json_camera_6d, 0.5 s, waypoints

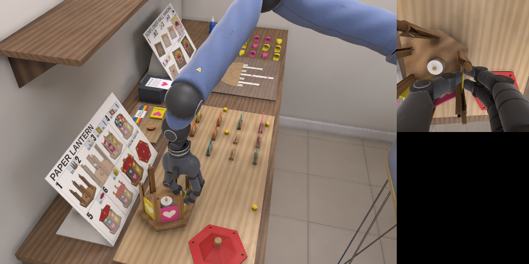R -41 192 1072, 7 78 63, 96 13 -26, 0, tips 0 -11 176, 15 9 178, -15 9 177. Base. Camera 1742, 1 -77 -64
{"arm": {"position": [-0.041, 0.192, 1.072], "rotation": [0.288, -0.617, 0.733, 0.956, 0.133, -0.263], "gripper": 0.000, "thumb": [0.000, -0.011, 0.176], "index": [0.015, 0.009, 0.178], "middle": [-0.015, 0.009, 0.177]}, "base": [0.000, 0.000, 0.000]}

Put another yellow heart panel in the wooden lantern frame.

{"arm": {"position": [-0.041, 0.196, 1.076], "rotation": [0.287, -0.616, 0.733, 0.956, 0.135, -0.261], "gripper": 0.001, "thumb": [0.000, -0.014, 0.176], "index": [0.015, 0.012, 0.178], "middle": [-0.015, 0.012, 0.178]}, "base": [0.000, 0.000, 0.000]}
